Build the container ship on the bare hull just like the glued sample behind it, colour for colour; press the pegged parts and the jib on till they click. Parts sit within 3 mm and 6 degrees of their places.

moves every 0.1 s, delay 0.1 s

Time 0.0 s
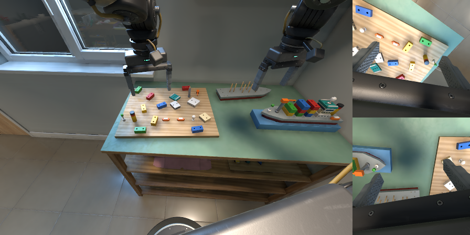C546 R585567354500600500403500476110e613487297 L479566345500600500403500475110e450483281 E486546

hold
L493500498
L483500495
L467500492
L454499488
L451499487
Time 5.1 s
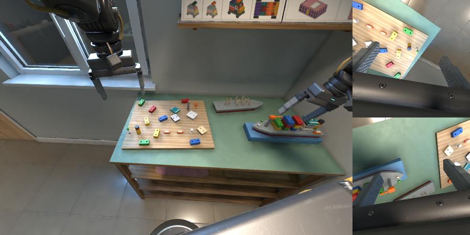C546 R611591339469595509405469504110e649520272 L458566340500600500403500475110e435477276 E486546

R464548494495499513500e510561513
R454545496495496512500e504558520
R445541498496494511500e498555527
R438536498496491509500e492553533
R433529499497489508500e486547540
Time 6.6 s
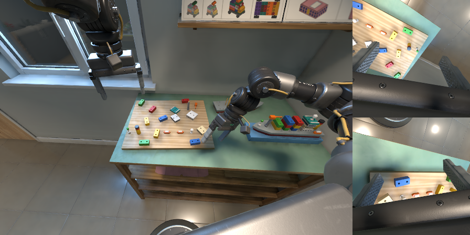C546 R539623333460589478421455458110e624561322 L458566340500600500403500475110e435477276 E486546

R484494500509487488500e461466528
R490494503509489488500e464465522
R494494505510490488500e465463517
R498493507509491489500e469465512
R500493508509492490500e472468509
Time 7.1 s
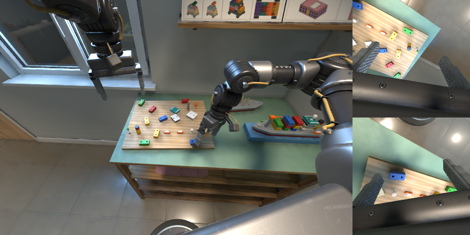C546 R533621334482597486425477438110e606545335 L458566340500600500403500475110e435476276 E486546

R502492508508494491500e475472506
R503493507507495491500e478475505
R504494506506496492500e481478503
R504494505505497494500e486482501
R503495504504498496500e490486500
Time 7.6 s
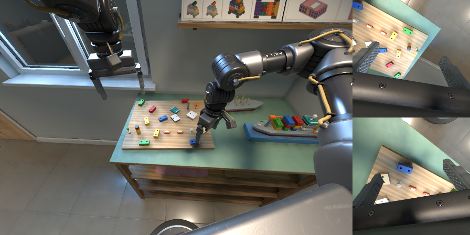C546 R534618338497600497429495430110e595533338 L458566340500600500403500475110e435477276 E486546

R502497503503499497500
hold
hold
hold
B500500499
B500500493
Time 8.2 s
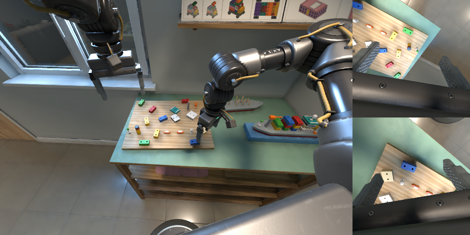C546 R534617339500600500430500429110e592529338 L458567340500600500403500475110e435477276 E486546

B500500483
B500500472
R502500500 B500500462
R503500500 L503499500 B500500453
B500500444
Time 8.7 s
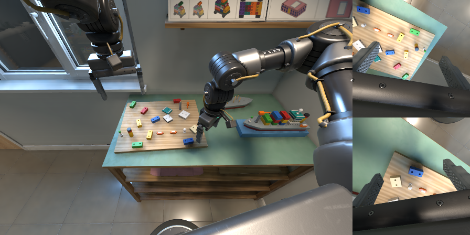C546 R535617339500600500430500429110e592529338 L458567340500600500403500475110e435477276 E486546

B500500437
L501500500 B500500429
R501500499 B500500424
B500500419
B500500417
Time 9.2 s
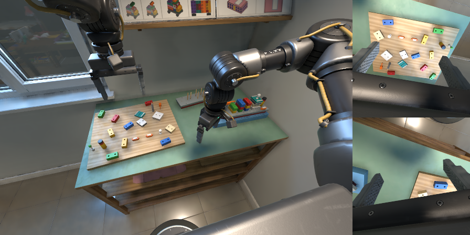C546 R535617339500600500430500429110e589529340 L458567340500600500403500475110e434477274 E486546

B500500414
B500500415
B500500414
B500500417
B500500421
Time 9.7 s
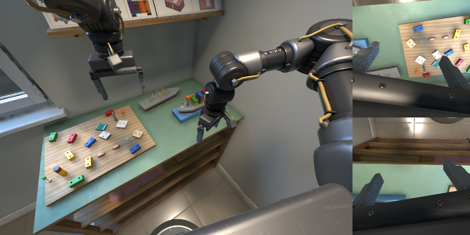C546 R535617339500600500430500429110e589529340 L458567340500600500403500475110e434477274 E486546

B500500425
B500500430
B500500437
B500500444
R499499500 B500500454
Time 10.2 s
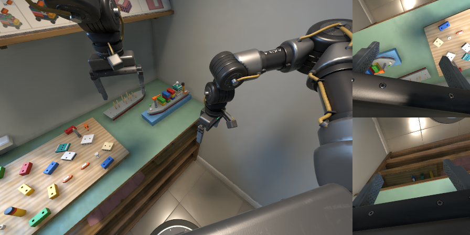C546 R535617339500600500430500429110e590529339 L458566340500600500403500475110e434477275 E486546

L498500499 B500500463
R498499500 B500500473
B500500483
R497500500 L498500499
R498500500
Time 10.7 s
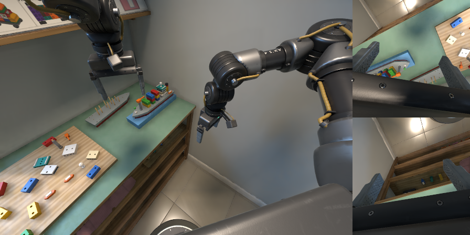C546 R535617339500600500430500429110e591529338 L458566340500600500403500475110e435477276 E486546

hold
hold
hold
hold
B501500500
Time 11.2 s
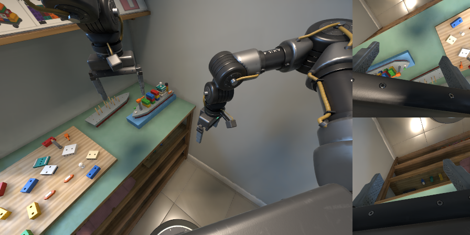C546 R534617339500600500430500429110e592529338 L458567340500600500403500475110e435477276 E486546

B510500500
B524500500
B540500500
B551500500
B557500500
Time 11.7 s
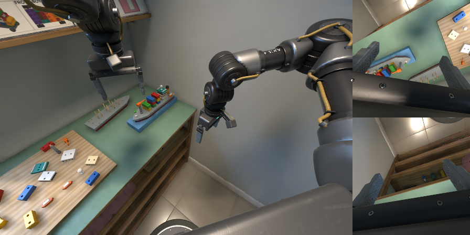C546 R534617340500600501430501429110e592529337 L458566340500600501403500475110e435477275 E486546

B556500500
B549500500
B538500500
B522500500
B508500502
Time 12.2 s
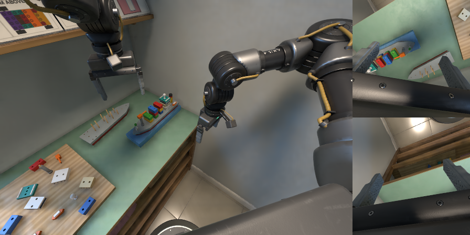C546 R535617338500600500430500429110e592529336 L458567339500600500403500475110e435477275 E486546

B500500506
B499500513
B499500521
B500500528
R497501503 L497502503 B500500535
